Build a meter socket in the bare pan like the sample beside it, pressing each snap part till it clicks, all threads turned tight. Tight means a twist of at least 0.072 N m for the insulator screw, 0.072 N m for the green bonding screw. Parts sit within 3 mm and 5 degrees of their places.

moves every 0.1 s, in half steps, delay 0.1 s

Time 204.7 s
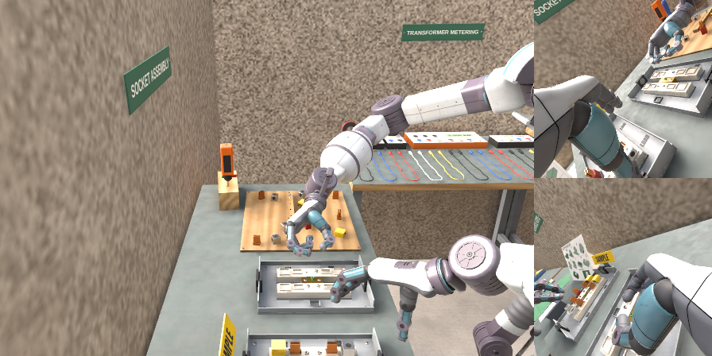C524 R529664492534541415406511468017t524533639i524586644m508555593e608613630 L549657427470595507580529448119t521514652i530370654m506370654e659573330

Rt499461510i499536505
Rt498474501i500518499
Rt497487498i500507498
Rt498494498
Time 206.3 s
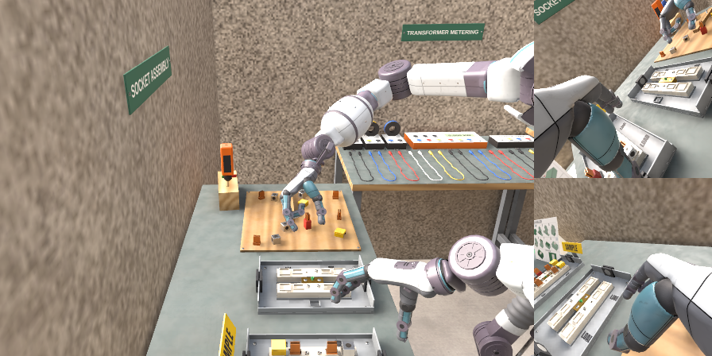C524 R526662531526572436405508471038t522517653i521597654m508555593e615585646 L549657427470595507580529448119t521514652i530370654m506370654e659573330

R493496605530498511500t500509500i501489500
R491496607530498511500t500509500i501489500e531452525
R491496607530498511500t500509500i501490500
R489494608531500513500t500510500i501491500
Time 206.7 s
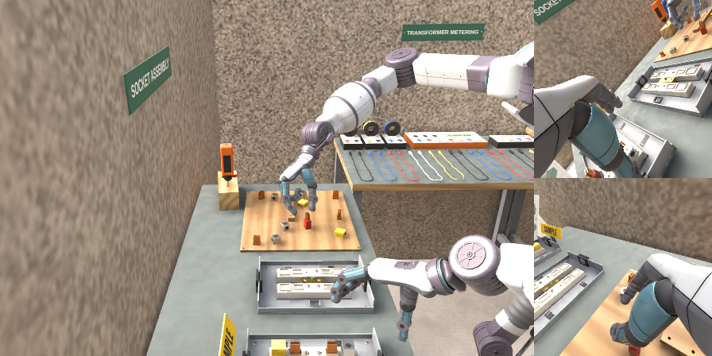C524 R524662553520585452404507472020t521528653i523584654m508554592e621575652 L549657427469595507580529448119t522514652i530370654m506370654e659573330

R493500607530500511500t500510500i500496500
R491496605530500511500t500504500i500496500e532470521
R491498605530500511500t500503500e528470517
R491496605531500513500i500499500e529476517
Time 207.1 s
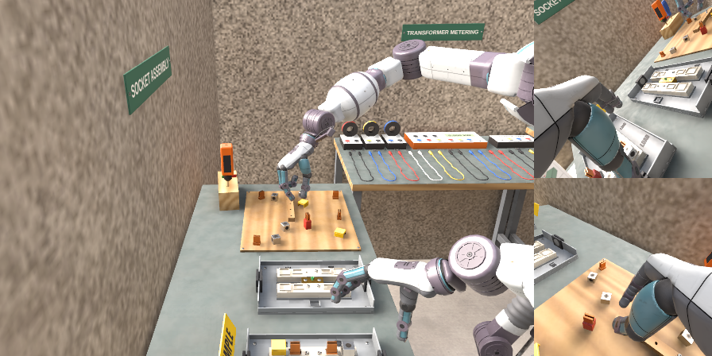C524 R522662578511595472404504474008t521538653i524576655m508554592e630567657 L549657427470595507580529448119t521514652i530370654m506370654e659573330

R493498607530500511500t500504499i500496499m500500497e531484517
R491496605530498511500t500502500i500500501m500500501e529486515
R493506595528498511500t500503499i500498499m500499500e520492511
R495522572524500508500t500500501i500502500m500500502
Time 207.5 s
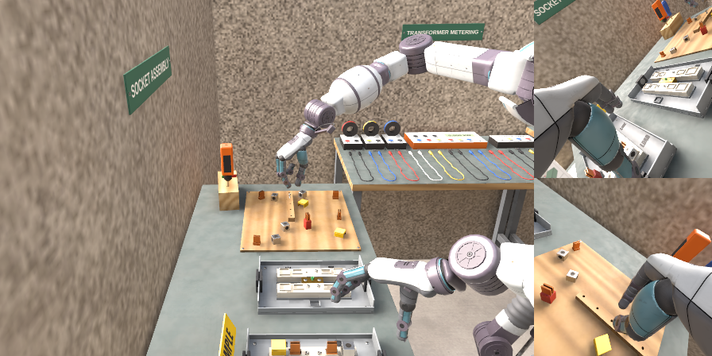C524 R520661597505599490404502473004t522540653i524575655m508554592e635565660 L549657427470595507580529448119t521514652i530370654m506370654e659572330

R496522547518502507500i500501500
R496518525t500499500
R498508511504500501500
R499502504
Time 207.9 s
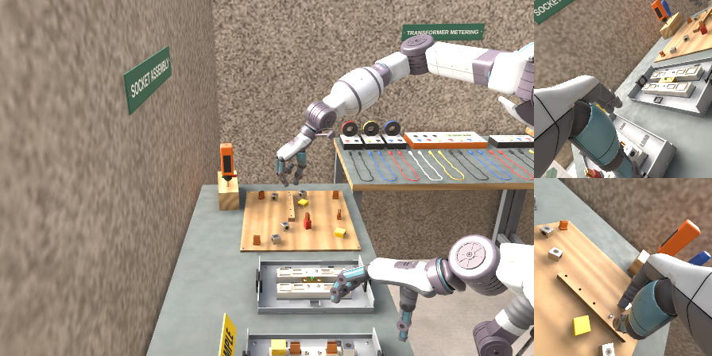C524 R519665607501600499403501474005t522540653i524576655m508554593e637566661 L549657427470595507580529448119t521514652i530370654m506370654e659573330

hold
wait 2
R497516492
R492532487502500502500
R494540489
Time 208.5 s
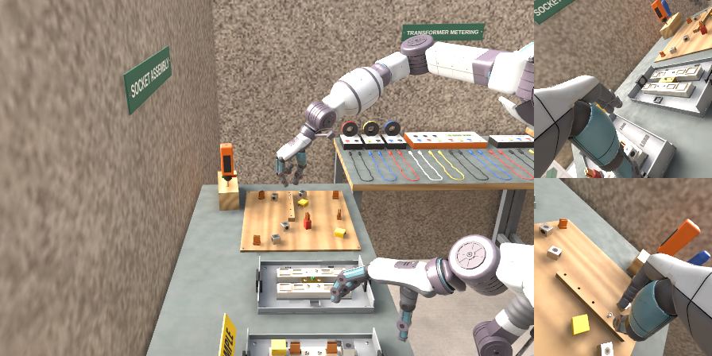C524 R519666607501600500403501474005t522540653i524576655m508554593e636566661 L549657427469595507580529448119t521514652i530370654m506370654e659573330

R497536496
R500528500
R500524500
R500514500
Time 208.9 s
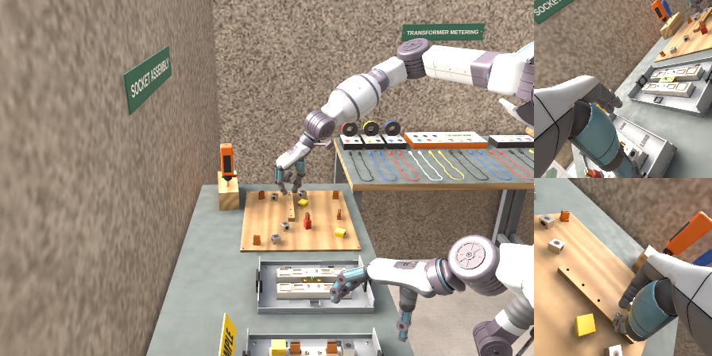C524 R518674605501600501403501474005t522540653i524576655m508554593e633570659 L549657427470595507580529448119t521514652i530370654m506370654e659573330

hold
R500504500
hold
hold
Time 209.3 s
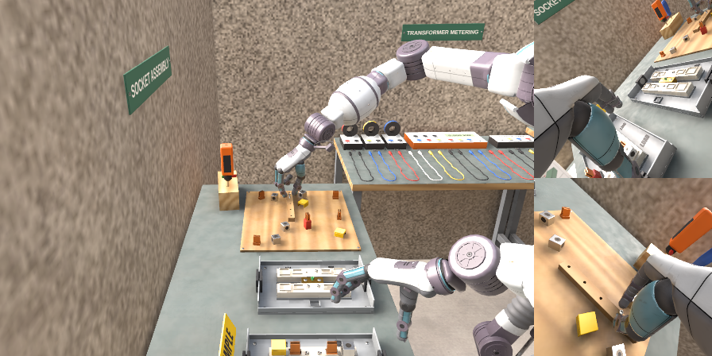C524 R518676605500600501403501474005t522540653i524576655m508554593e633570659 L549657427470595507580529448119t521514652i530370654m506370654e659573330

hold
Rt500501500i500498500
Rt500504500i501495500
hold
Rt500504500i501495500
Rt500503500i500495500
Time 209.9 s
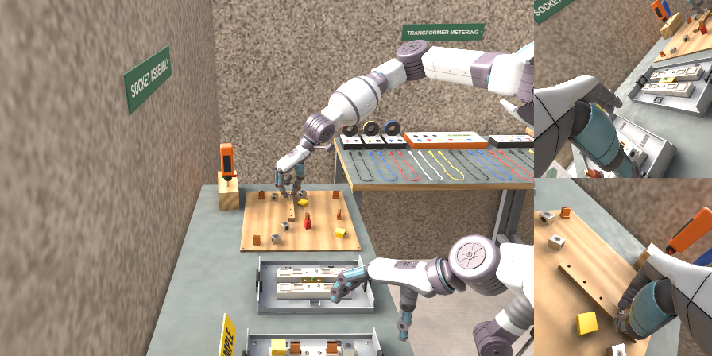C524 R518676605500600501403501474000t522543653i525572655m508554593e633570659 L549657427470595507580529448119t521514652i530370654m506370654e659573330

Rt500501500i500497500
R500496500t500499500i500500499m500500499
R500482500
R501464496500498500500m500500498e507480503
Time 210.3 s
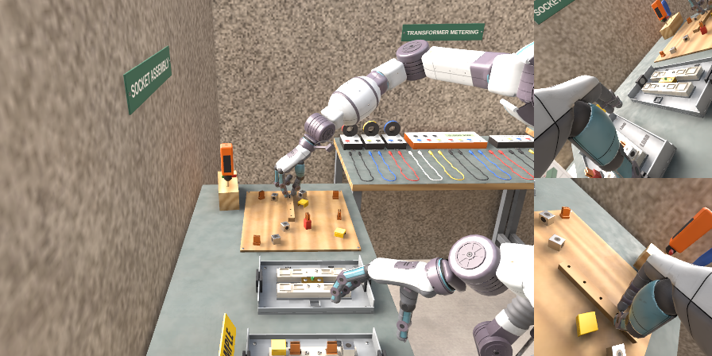C524 R518675605500600501403501474000t521543653i524570655m508554592e633570660 L549657427470595507580529448119t521514652i530370654m506370654e659573330

R502446479500490500500t500502500i500499500e504470501
R502440455500480500500
R504458420500472498500
R504480396500468498500e460490479
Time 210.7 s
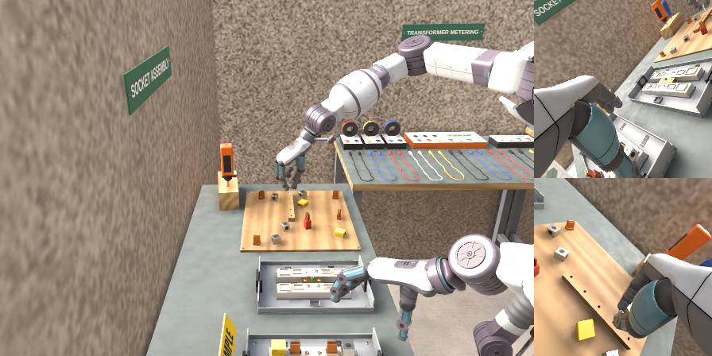C524 R518666602500600501405500468000t522543653i524571655m509554591e634565660 L549657427469595507580529448119t521514652i530370654m506370654e659572330

R503496382500468498500e448494471
R503500380500468498500e443496466
R503498382500468500500e445498463
R507502381500466500500e442500460
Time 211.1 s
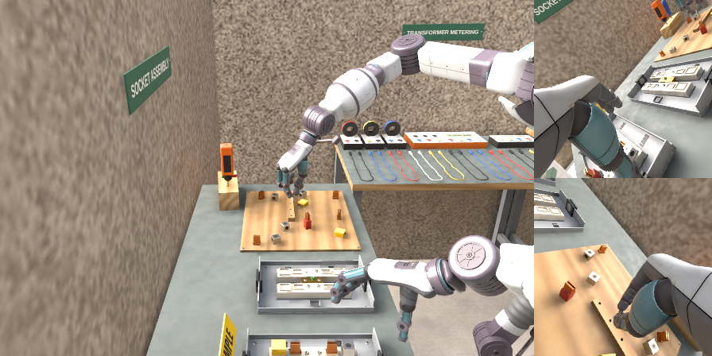C524 R519663577501600501416501446000t522543653i524571655m508554591e622564652 L549657427470595507580529448119t521514652i530370654m506370654e659573330

R507502381498466500500e442502458
R505500381498466498500e441504454
R505500381500468498500e440506450
R505500381500468500500e439508446
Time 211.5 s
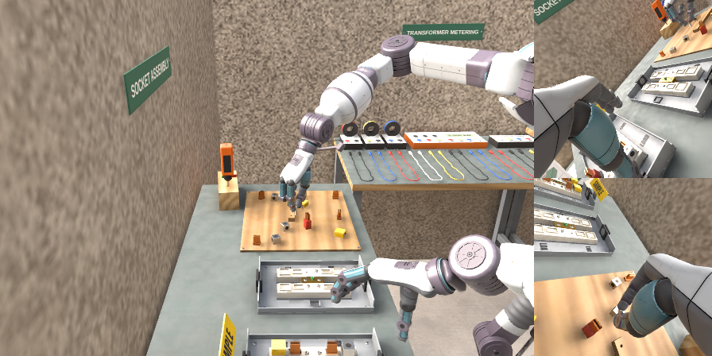C524 R520664553501600501431501427000t522543653i524571655m508554591e610564643 L549657427470595507580529448119t522514652i530370654m506370654e659573330

R505502381500468500500e439512442
R505500383498468500500e440516438
R505498381498468498500e441518433
R507500381500468498500e443520431
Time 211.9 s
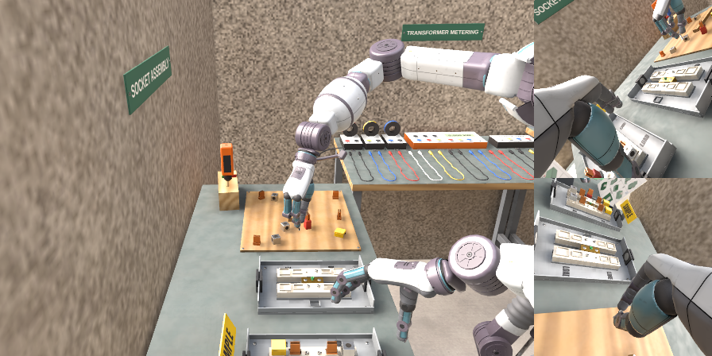C524 R521664529500600501449501414000t522543653i524571655m508554591e598567631 L549657427470595507580529448119t521514652i530370654m506370654e659573330

R507502381500468500500e444524427
R505500381500468500500e448526424
R504500387498468500500e451526421
R506506397498470500500e456528425
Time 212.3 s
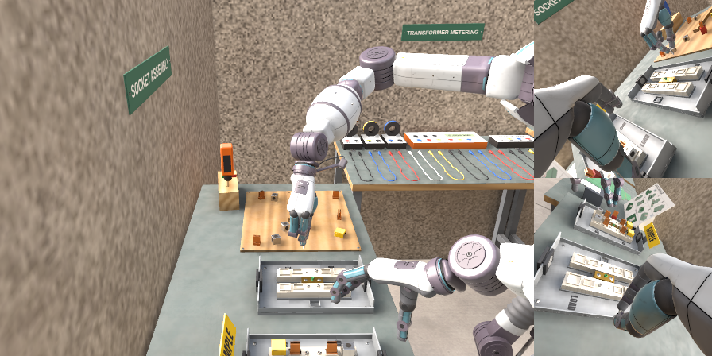C524 R522664509500600502467502406000t522543653i524571655m508554591e589570619 L549657427470595506580529448119t521514652i530370654m506370654e659573330

R505520428500480500500e470530445
R501530461500488500500e484530466
R500528488i500498500
R500514498498496500500
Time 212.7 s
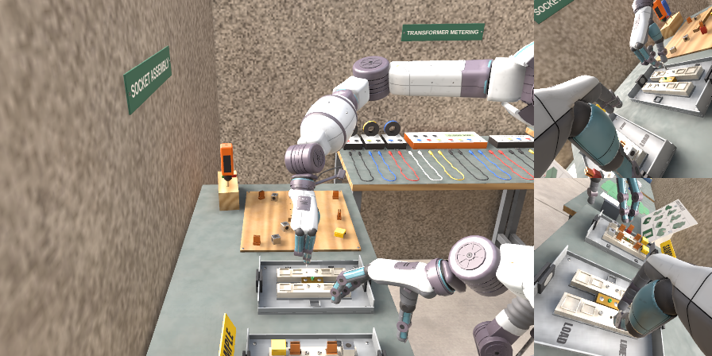C524 R523668493501600502483502402000t522544653i524571655m508554591e582577607 L549657427470595507580529448119t521514652i530370654m506370654e659573330

R502506500
hold
hold
hold
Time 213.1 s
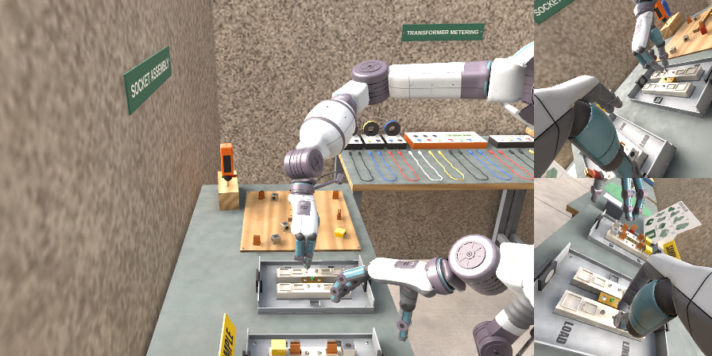C524 R523669493500600501484501401000t521543653i524570655m508554591e582578607 L549657427470595507580529448119t521514652i530370654m506370654e659573330

hold
hold
R498502498
R497502496
R499504496
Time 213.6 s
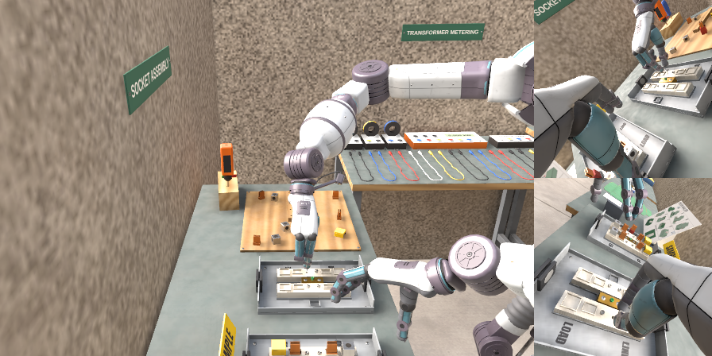C524 R522670493501600501483501401000t521543653i524570655m508554591e582578606 L549657427470595507580529448119t521514652i530370654m506370654e659573330

hold
R500506500
R500508500
hold
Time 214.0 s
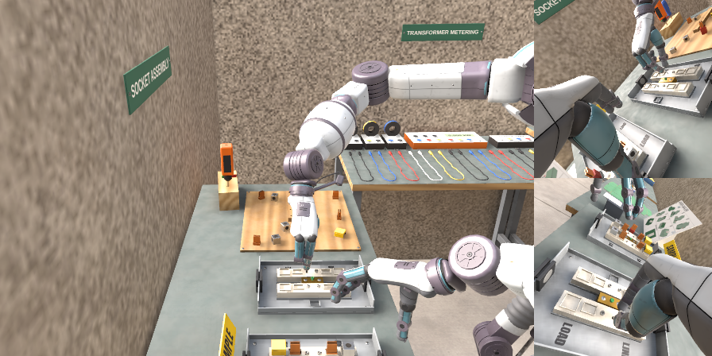C524 R522670492500600501483501401000t521543653i524570655m508554591e582579606 L549657427470595507580529448119t521514652i530370654m506370654e659573330

hold
hold
R500506500
R500512502
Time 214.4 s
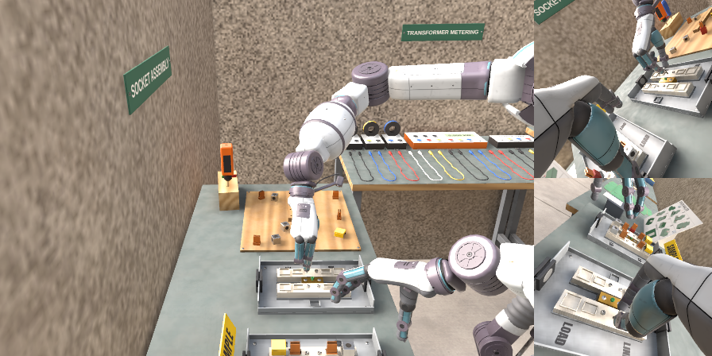C524 R522671492500600501484501401000t521543653i524570655m508554591e582579606 L549657427470595507580529448119t521514652i530370654m506370654e659573330

R500516502
R500516502
R500512500
hold
